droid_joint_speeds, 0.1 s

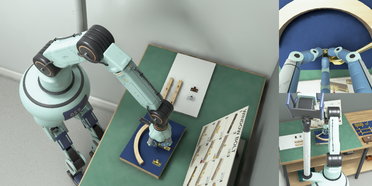R joints -12 33 97 -2 43 -61, 497 107 53, 0 0 -100, 28 96 0, 14, tips 0 -16 147, 12 7 146, -13 8 147. Torso joints 282. Base. Camera 983 -470 1550, -40 39 -83, 72 70 -2

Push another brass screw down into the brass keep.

[0.00, -0.02, 0.04, 0.00, -0.02, 0.00, 0.96, 0.000, 0.000, 0.000, 0.000, 0.000, 0.000, 0.000, 0.000, 0.000, 0.000, 0.000, 0.000, 0.00]
